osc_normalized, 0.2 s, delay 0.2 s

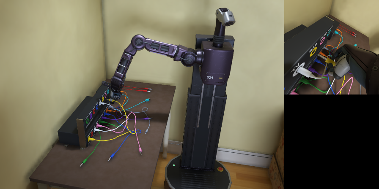R 124 -635 156, 17 -29 -94, -97 10 -21, 2, tips 15 28 90, 15 48 91, 5 38 53, -8 36 47, -18 35 43. Base. Camera 1622 -267 1054, -87 -10 -48, -12 99 1

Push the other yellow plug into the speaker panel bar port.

[0.000, 0.000, 0.000, 0.000, 0.000, 0.000, 1.00, 0.000, 0.000, 0.000, 0.000, 0.000, 0.000, 0.000, 0.000, 0.000, 0.000, 0.000, 0.000, 0.000, 0.000, 0.000, 0.000, 0.000, 0.000]
